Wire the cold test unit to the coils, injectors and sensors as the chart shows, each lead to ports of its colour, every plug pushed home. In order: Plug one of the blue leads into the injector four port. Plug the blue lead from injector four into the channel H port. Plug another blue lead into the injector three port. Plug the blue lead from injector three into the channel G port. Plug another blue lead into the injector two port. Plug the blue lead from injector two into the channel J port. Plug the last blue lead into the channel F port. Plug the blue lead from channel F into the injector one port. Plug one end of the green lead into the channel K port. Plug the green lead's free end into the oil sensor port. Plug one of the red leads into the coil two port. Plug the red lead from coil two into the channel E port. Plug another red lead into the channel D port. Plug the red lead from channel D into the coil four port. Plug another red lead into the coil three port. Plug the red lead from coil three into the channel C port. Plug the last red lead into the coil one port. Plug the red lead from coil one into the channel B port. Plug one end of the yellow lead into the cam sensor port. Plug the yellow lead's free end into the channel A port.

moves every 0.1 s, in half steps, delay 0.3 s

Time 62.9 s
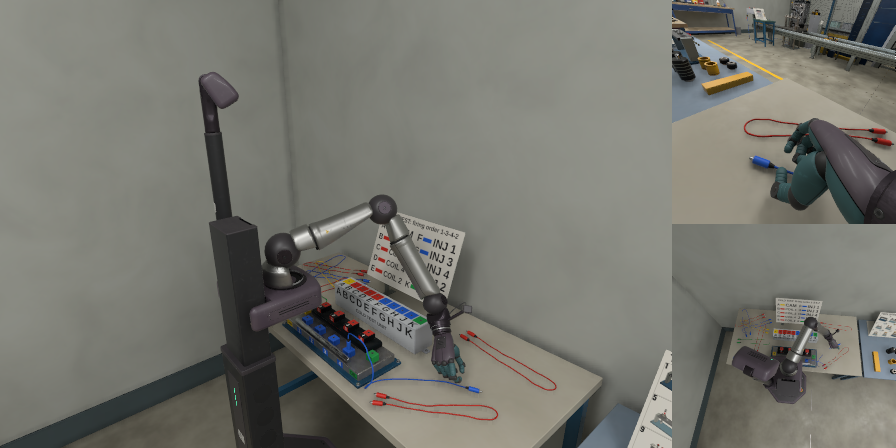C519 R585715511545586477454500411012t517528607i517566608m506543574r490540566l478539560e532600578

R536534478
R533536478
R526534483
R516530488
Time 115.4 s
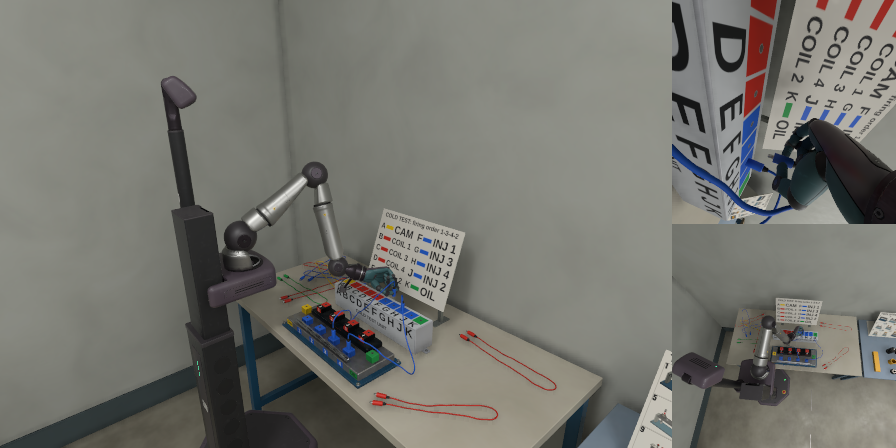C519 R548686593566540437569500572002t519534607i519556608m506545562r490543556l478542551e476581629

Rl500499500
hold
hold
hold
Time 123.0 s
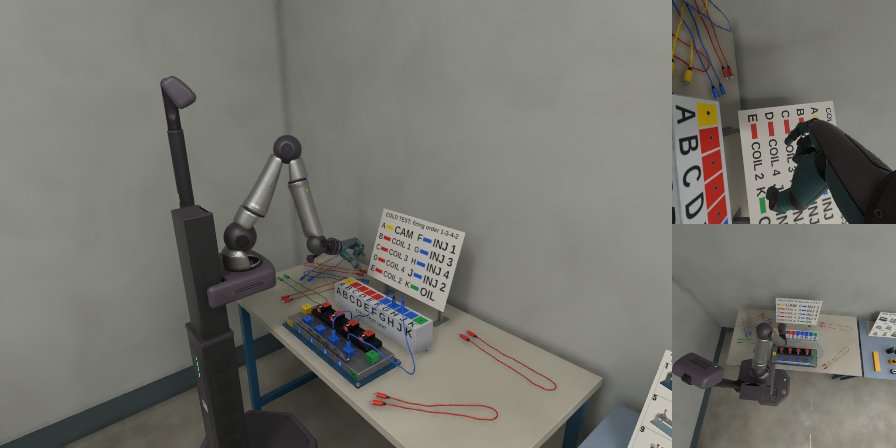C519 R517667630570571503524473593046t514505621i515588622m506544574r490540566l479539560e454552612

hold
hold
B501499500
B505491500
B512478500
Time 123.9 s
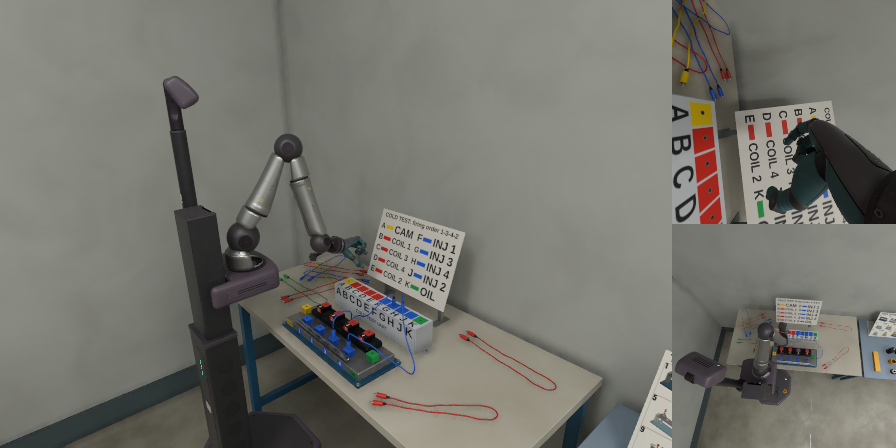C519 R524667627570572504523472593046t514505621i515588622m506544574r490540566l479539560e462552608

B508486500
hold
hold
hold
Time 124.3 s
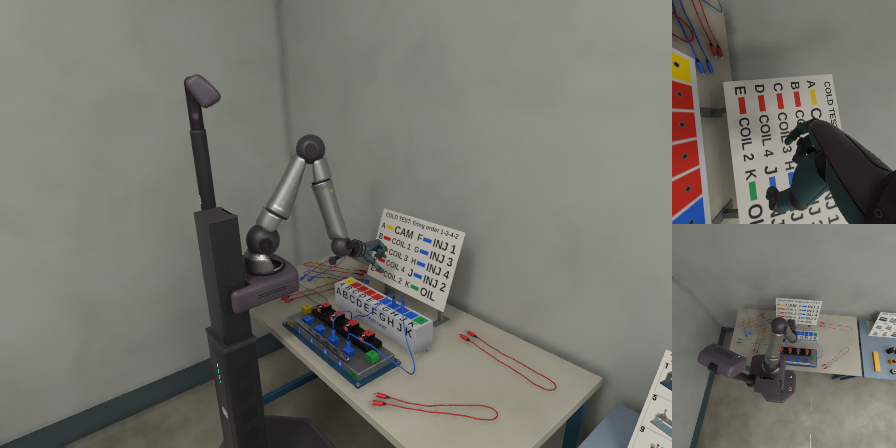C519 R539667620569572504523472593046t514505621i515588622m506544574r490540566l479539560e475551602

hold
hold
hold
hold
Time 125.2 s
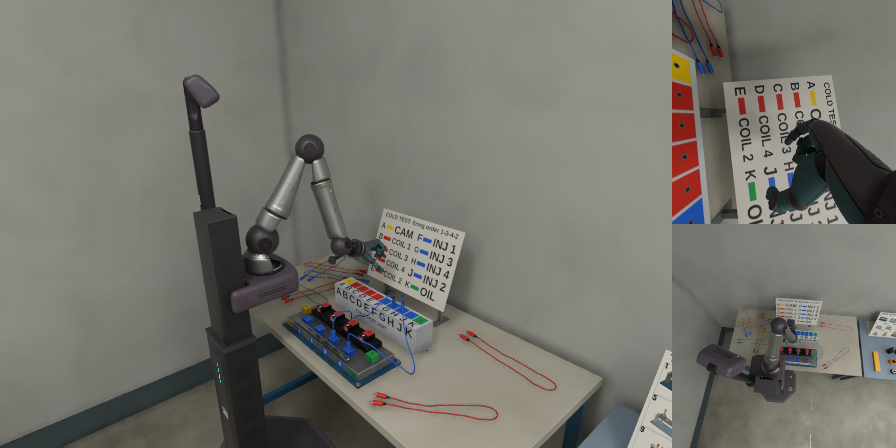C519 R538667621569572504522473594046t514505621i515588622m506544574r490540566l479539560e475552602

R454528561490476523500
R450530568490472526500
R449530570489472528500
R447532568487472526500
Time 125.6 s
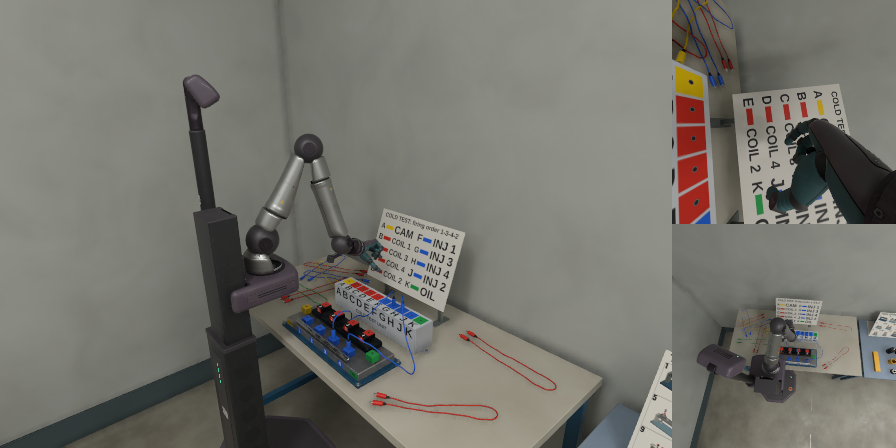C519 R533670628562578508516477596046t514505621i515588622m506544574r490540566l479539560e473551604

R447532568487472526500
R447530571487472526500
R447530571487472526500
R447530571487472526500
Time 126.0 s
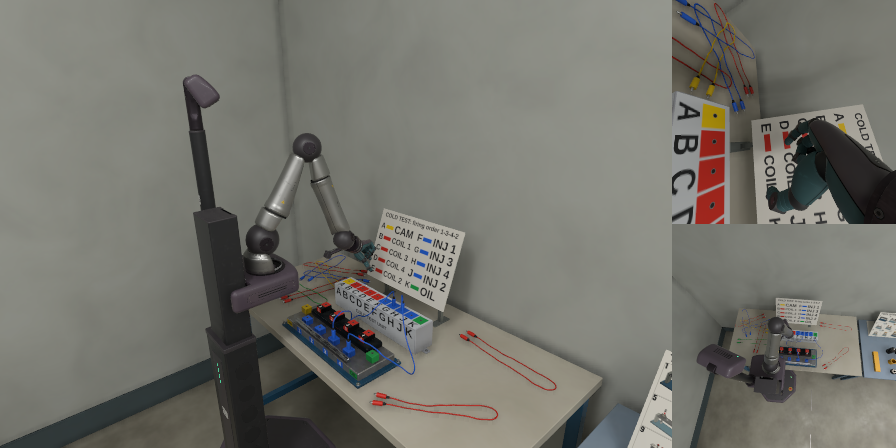C519 R525676639549587511504485599046t514505621i515588622m506544574r490540566l479539560e472551607

R447530571487472526500
R447530571487472526500
R449530572487472526500
R447530571487472526500
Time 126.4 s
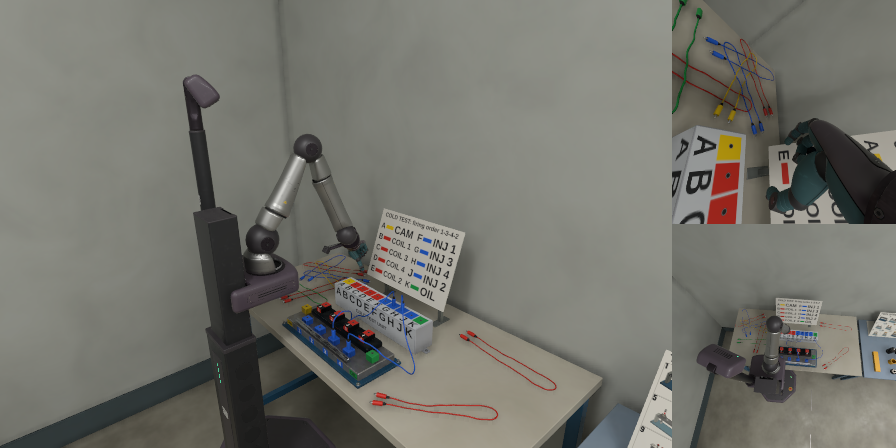C519 R516681651534593511490492599046t514505621i515588622m506544574r490540566l479539560e473553610

R449530572486474528500
R449530570485474526500
R449530570485474526500
R449530570486474525500
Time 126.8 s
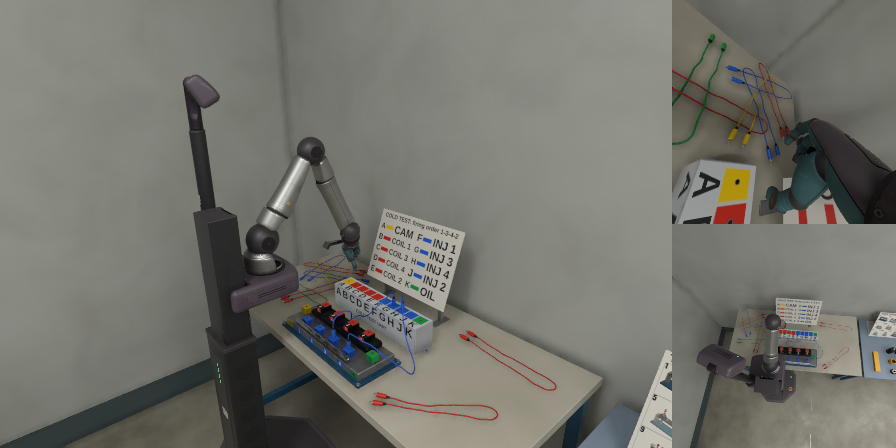C519 R507687663518598509475496597046t514505621i515588622m506544574r490540566l479539560e476557617

R450532571484476524500
R450532571484476524500
R450534571484476524500
R449534570484474524500
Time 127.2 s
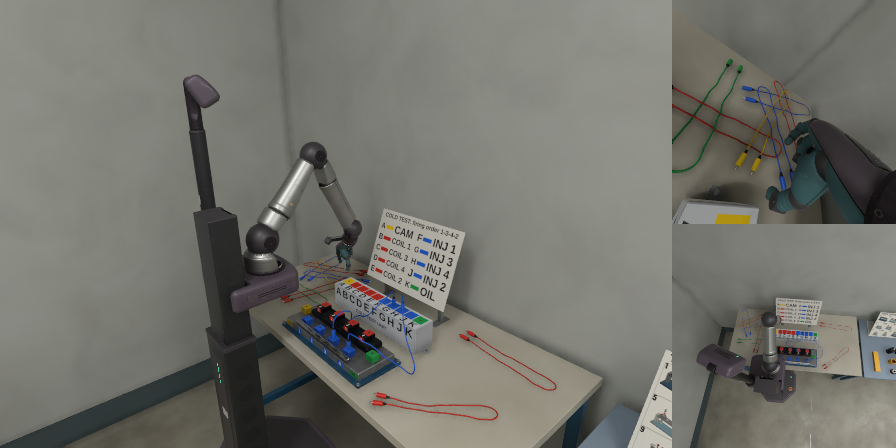C519 R499691673505600503463499593046t514505621i515588622m506544574r490540566l479539560e476562625

R449534570484474524500
R449534570484474524500
R449534570484476524500
R447534571484476524500
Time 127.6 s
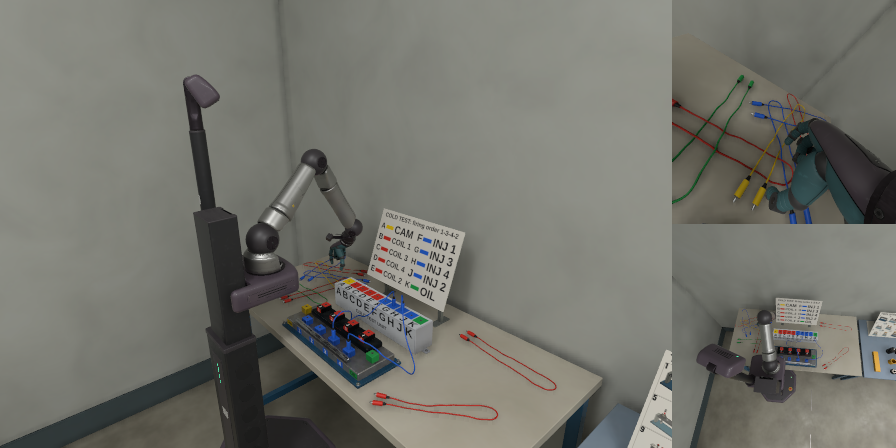C519 R490697686490599492449502586046t514505621i515588622m506544574r490540566l479539560e475573640

R447536571483476522500
R447536571483476522500
R449536570484476521500
R447536565484476521500
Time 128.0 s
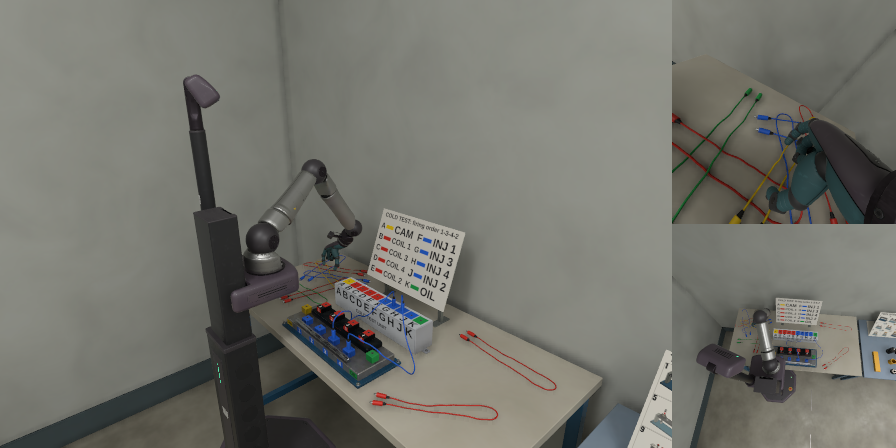C519 R481703697479596481437502578046t514505621i515588622m506544574r490540566l479539560e474586651

R449538557484478518500
R453536541487482515500
R462534525489486512500
R472526510
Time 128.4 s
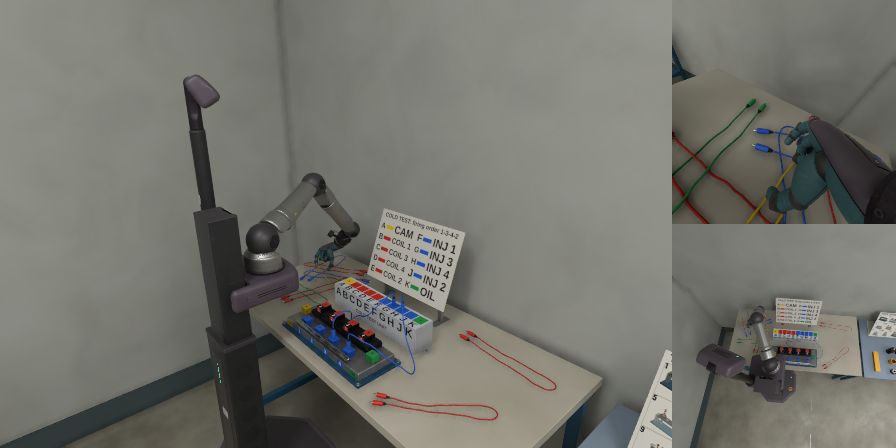C519 R474708707472591470428501570046t514505621i515588622m506544574r490540566l479539560e472598658

R482518500
R490510496
R494504495
hold
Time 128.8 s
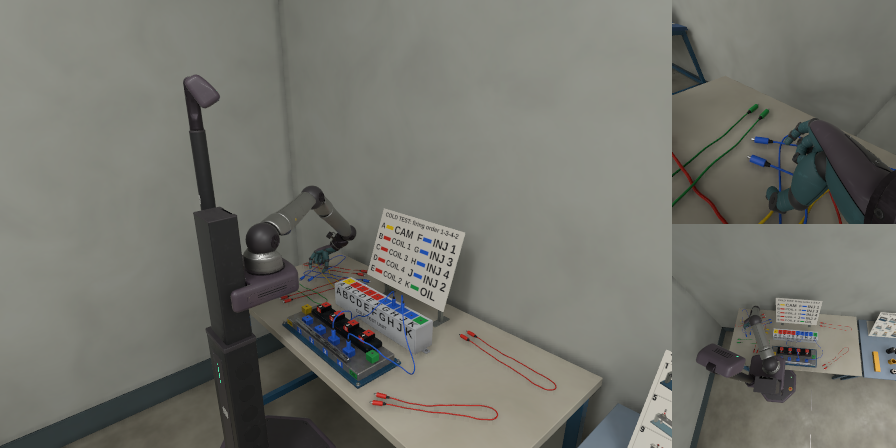C519 R467714712469587461422500563046t514505621i515588622m506544574r490540566l479539560e470612663

hold
hold
R498498490496500496500e500496500
R495500482491502489500
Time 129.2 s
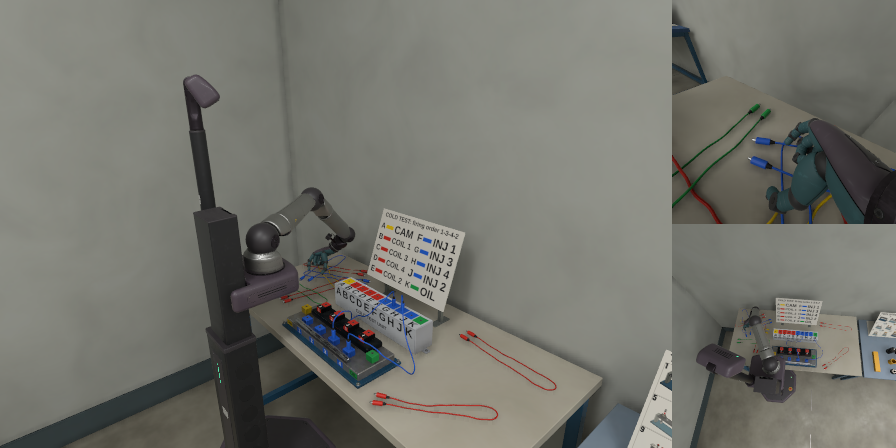C519 R466715712469587461422500563046t514505621i515588622m506544574r490540566l479539560e470612664

R490500467482504481500
R486500455477506474500
R486506453479506473500
R489512458482506476500
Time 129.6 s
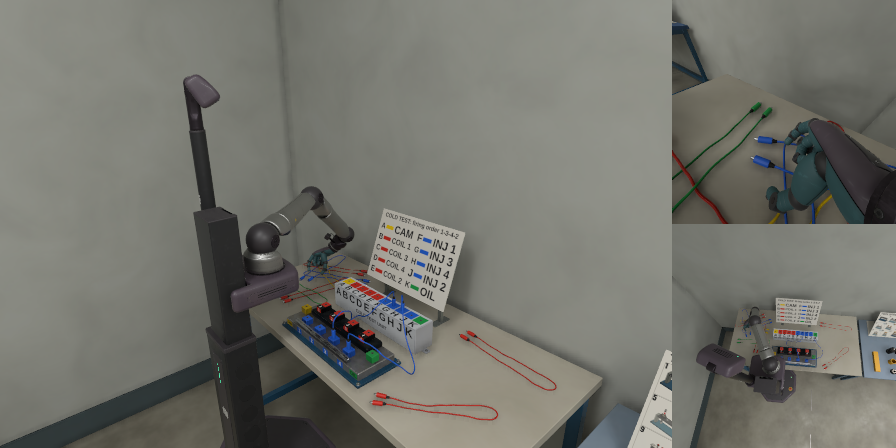C519 R465715710472586458423506563046t514505621i515588622m506544574r490540566l479539560e468609664

R491518471
R489520485
R486514498498500496500
R481508510
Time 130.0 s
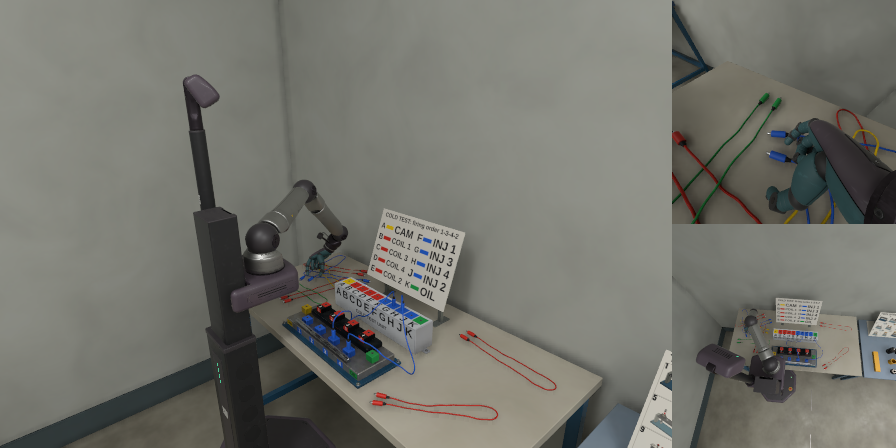C519 R464717703482584449427523564046t514505621i515588622m506544574r490540566l479539560e461604666

R474502517
R470500522
R474500520
R480498514t501502498i500496494
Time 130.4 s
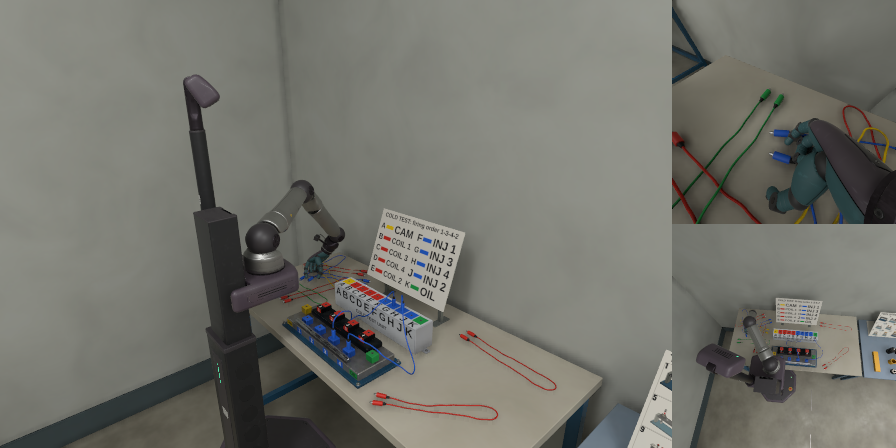C519 R461719704483584448427525564046t514505621i515588622m506544574r490540566l479539560e459605667

R493496505t502510491i501488485
R503496494t502513486i501489487
R509496490t501511488i501491492
R511500488t501508494i501491498
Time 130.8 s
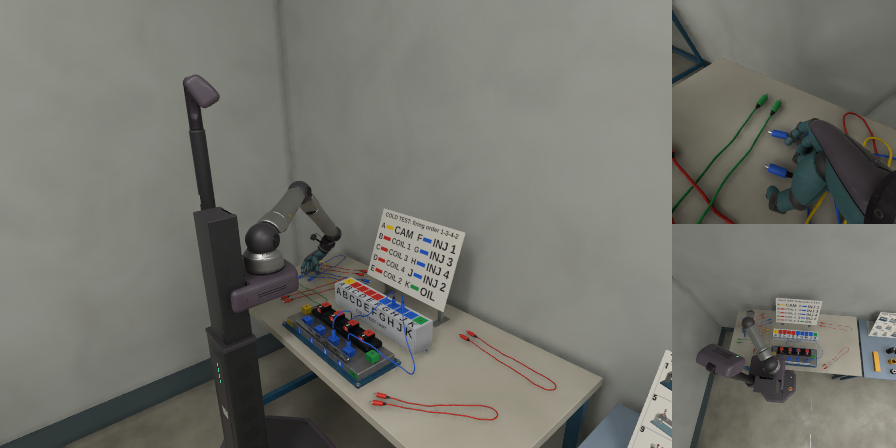C519 R458719707483584448427525564038t515509618i515581615m506544574r490540566l479539560e457606668

R509502490501500501500i501495499
R505504491504500504500i500495500
R503506494506500508500i500497500
R500506494509500511500t500501500
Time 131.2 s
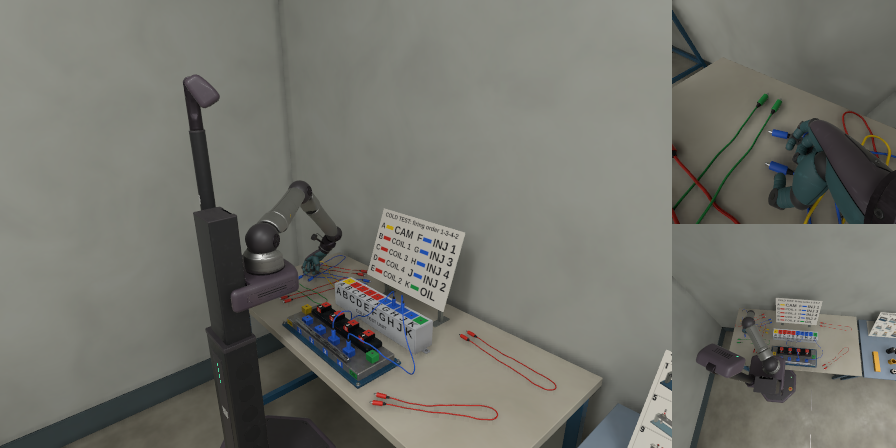C519 R459719706483584448427525564020t517522607i517569607m506544574r490540566l479539560e458605667

R501510493512500513500t500503500i500499500e538512488
R500512492515500516500t500501500i500499500
R498516490515500516500t500504499i501495499m500500499r500500499l500501499
R498516490515500516500t500501499i500498499m500500501r501500500
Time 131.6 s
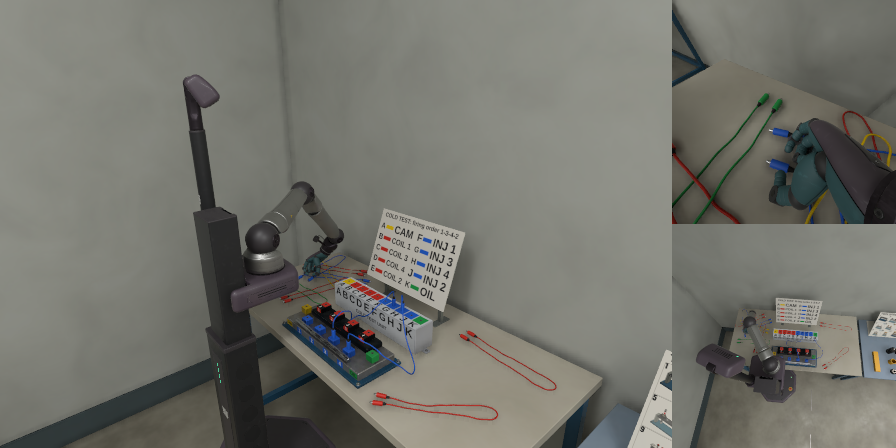C519 R459720705480585451426519565017t517524607i517567607m506544574r490540566l479539560e460606667

R500518492515500516500t501505499i501496499m500500499r500500498l500500498
R498518493514500515500t500501501i499503501m500500501r500500501l500500501
R500518494t500500501
R498514496l500500501
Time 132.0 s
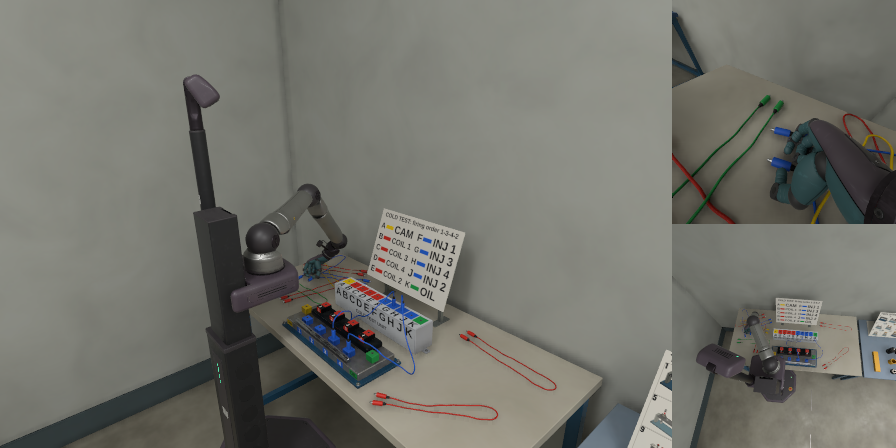C519 R459723704471587459425506566011t517527606i518564607m506544574r490540565l479539559e468609664

R500508497i500501500
R500504497
hold
Rt500505500i501495500
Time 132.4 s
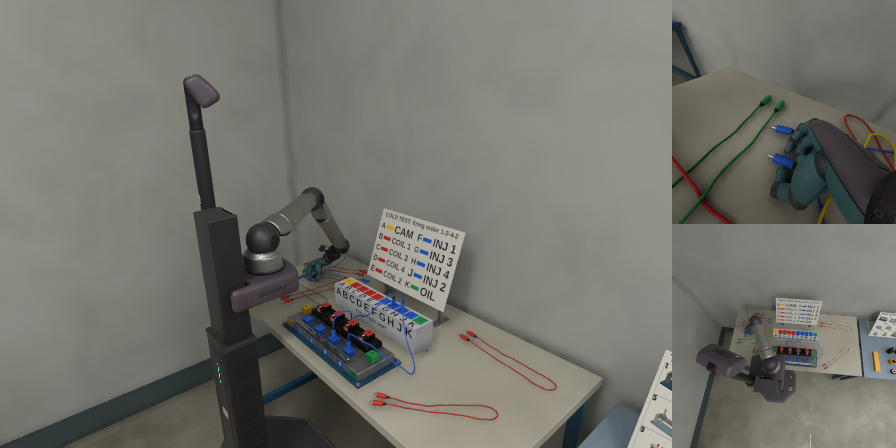C519 R459726704467587462425500566012t518528606i517566608m506544574r490540566l478539560e470612663

hold
Ri500495500
Rt499499500i500495500
Rt499497500
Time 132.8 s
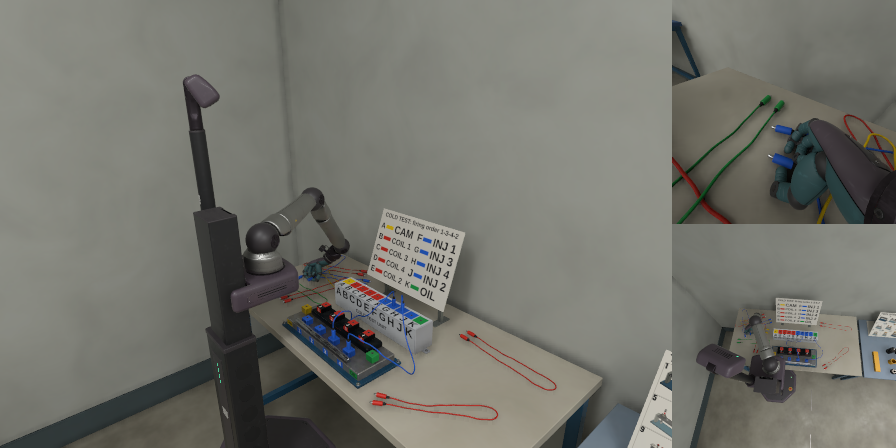C519 R459726704467587463425500566008t518530606i518563607m506544574r490540566l478539560e470612663

Ri500496500
Ri500496500
Ri500496501
Ri500496501
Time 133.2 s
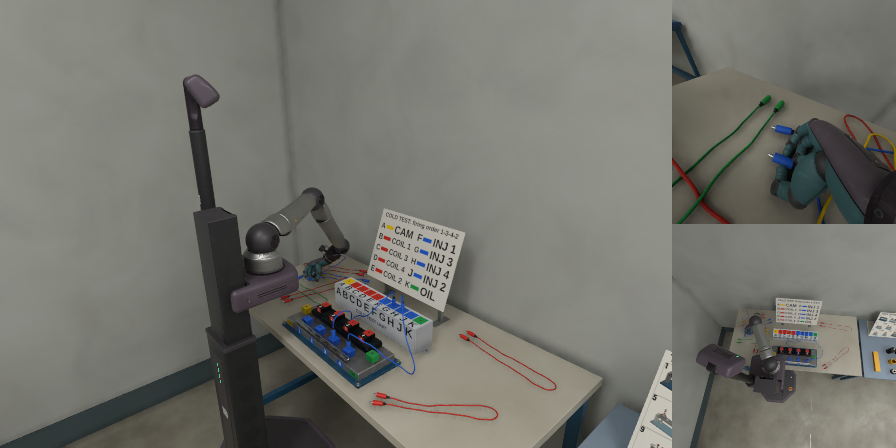C519 R459726705467587463425500566006t518529606i518558607m506544574r490540566l478539560e470612663

Rt500507498i501495497m500500499r500500499l500500499
Rt501515494i502489492m500500497r500500497l501500497
Rt502521490i504484488
Ri503483489m500500497r500500497l501501497
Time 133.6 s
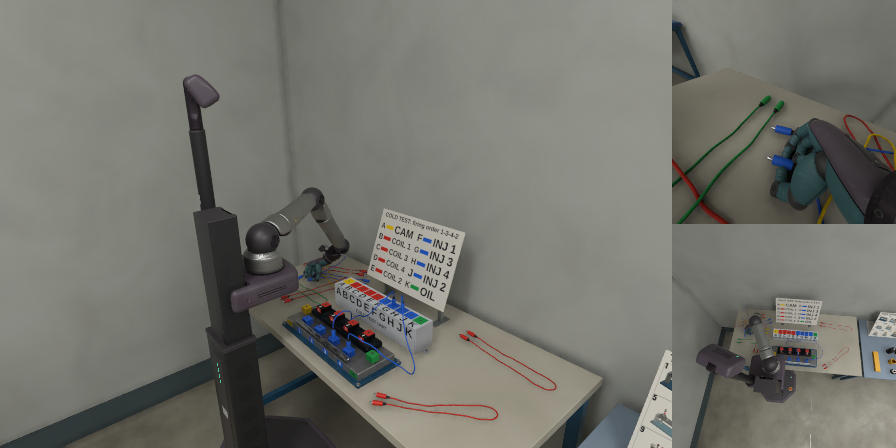C519 R458726705467587463425500566005t518529606i519554608m506543574r490540566l478539559e470612663

R498496496t501518490i502482488m500500497r500500497
R500490497m500500497r500500497l500500498
R500480497t502518490i504481488m500500497r500500497l500500498
R500466497t501514492i503484490m500500497r500500497l500500498
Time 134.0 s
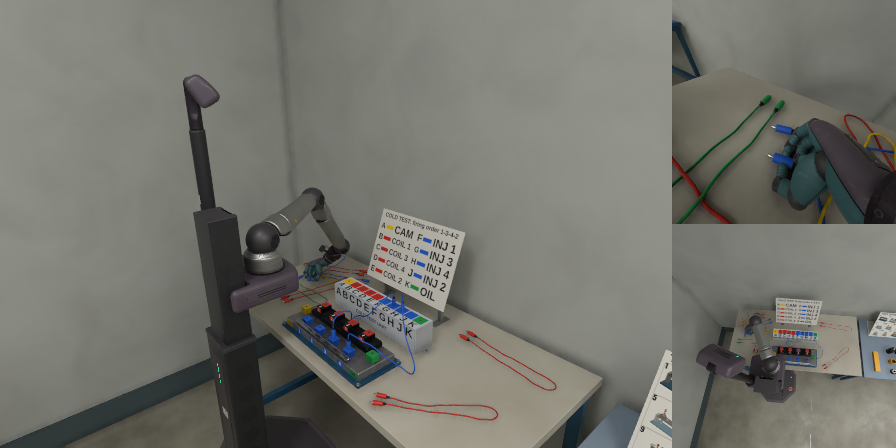C519 R459726704467587463425500566001t518533606i519555607m506544570r490540562l479540556e470612663

R500454497t500510495i502488494m500500497l500501498
R500450497t501508496i502489495m500500497r500501497l500501498
R500454497t501508496i501489494m500500497l500501498
R500464497m500501498
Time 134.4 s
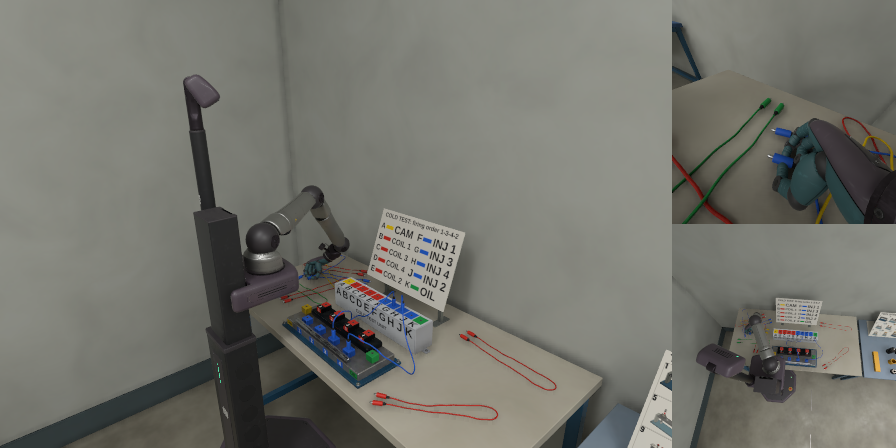C519 R459722704467587462425500566001t518534606i520556609m507544566r490540559l479540553e470608663

Rr499501499l500501499
hold
hold
Rr500502500
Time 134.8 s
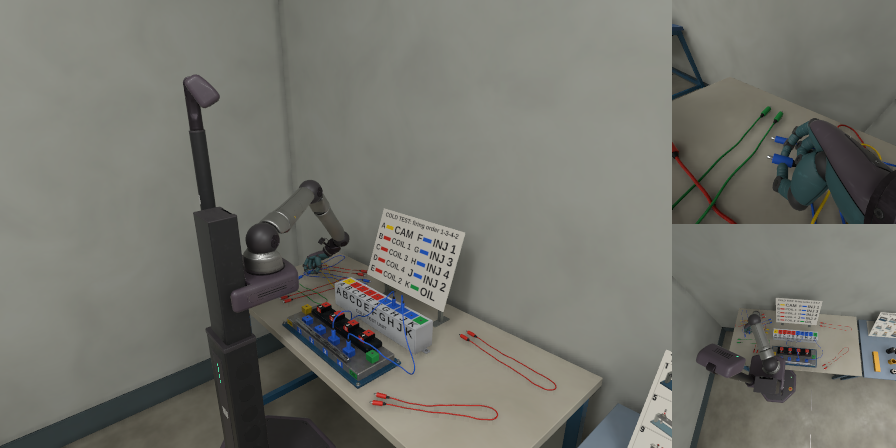C519 R459716704467587463425500566002t518534607i519556609m507545563r490541556l478542551e469603662

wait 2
R500496497
R500494500500500503500
R501490501500502503500
R502488504
R505484507501504501500
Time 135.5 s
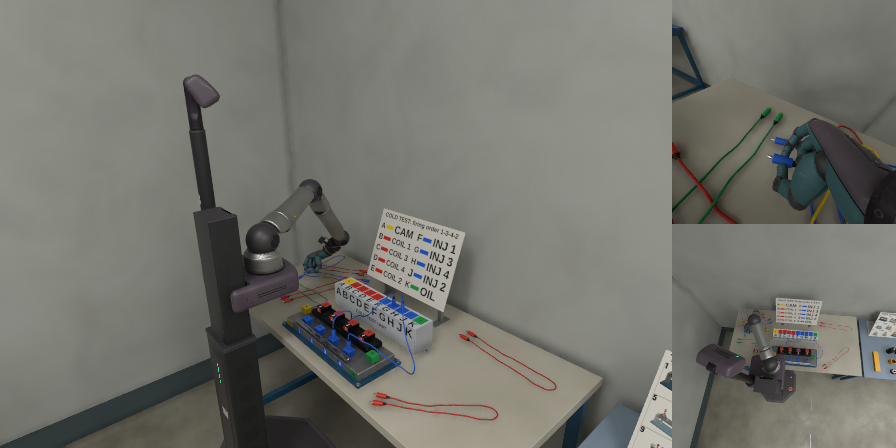C519 R459715704467587462425500566002t518533607i519556609m507545563r490543556l478542551e469603662

R505480510502504504500
R506476511502506504500
R506472514502506504500
R507468517503508505500
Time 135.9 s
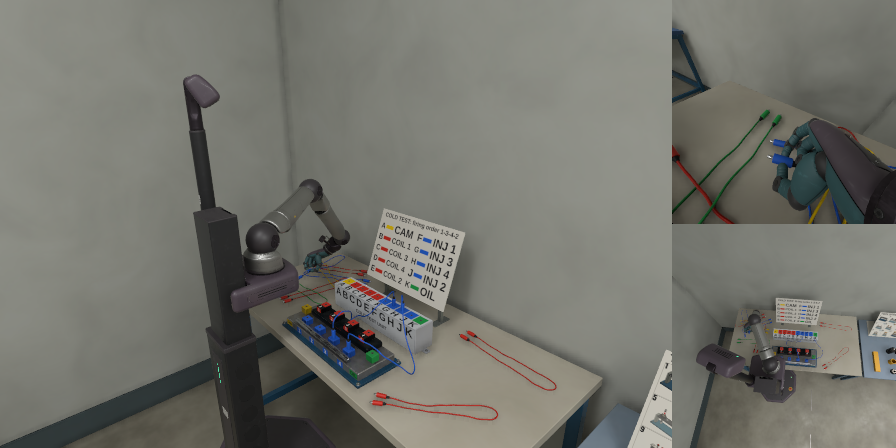C519 R459713705466586463426499567002t518533607i519556609m507545563r490543556l478542551e469602662

R508466518502508507500
R510462519503510508500e515492489
R510458522503510508500e515492489
R511452523503510508500e515488486
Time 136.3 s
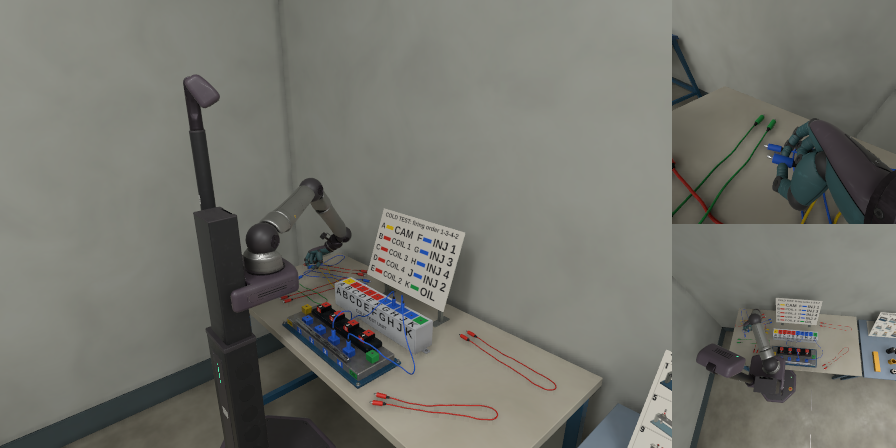C519 R460709708462586465428496570002t518533607i519556609m507545563r490543556l478542551e470601661

R511450526503512508500
R513446530505512510500
R515442532505514510500
R516438533505514510500
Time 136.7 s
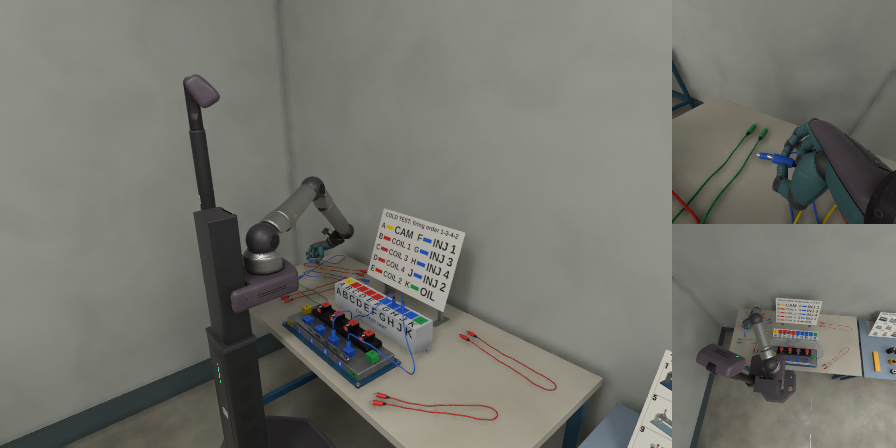C519 R462703712456584469432492573002t518533607i519556609m507545563r490543556l478542551e472599659

R516436533506514511500
R515436535506516511500
R515438535506516511500
R515436535506516511500
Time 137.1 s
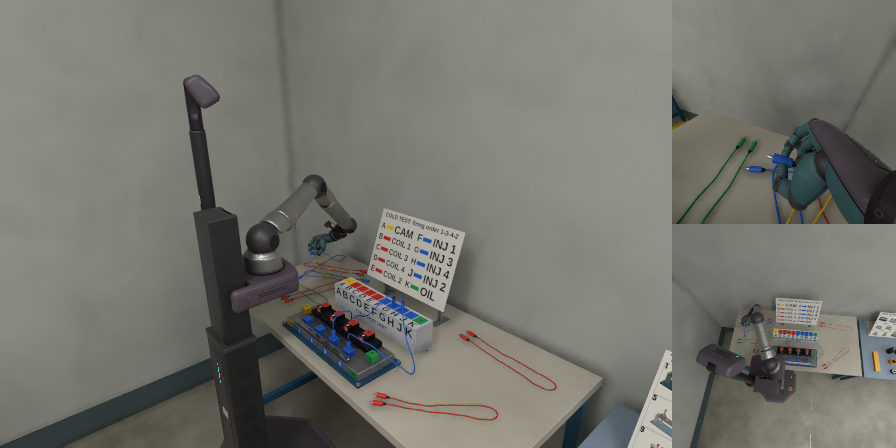C519 R464694718450583474439487578002t518533607i519556609m507545563r490543556l478542551e474596657

R516436533506514511500
R516436533506516511500
R516436533508516509500
R515436535508516509500
